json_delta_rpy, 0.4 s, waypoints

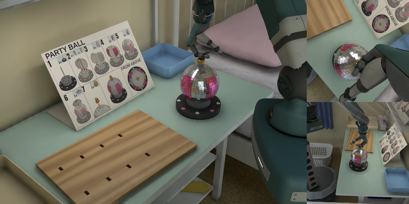R 229 -493 220, -54 26 -80, 72 -34 -60, 35, tips 15 -12 123, 20 38 111, 3 37 99. Base. Camera 350 735 833, 5 -84 -55, -100 -5 -1

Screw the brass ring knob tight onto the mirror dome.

{"arm": {"position": {"x": 18.8, "y": 12.9, "z": -1.8}, "rotation": {"roll": -0.1, "pitch": 0.0, "yaw": -53.6}, "grip": 0.39, "thumb": {"thumb_x": 0.1, "thumb_y": 0.4, "thumb_z": 0.0}, "index": {"index_x": -1.2, "index_y": -2.4, "index_z": -0.5}, "middle": {"middle_x": 2.0, "middle_y": 5.6, "middle_z": 10.4}}}
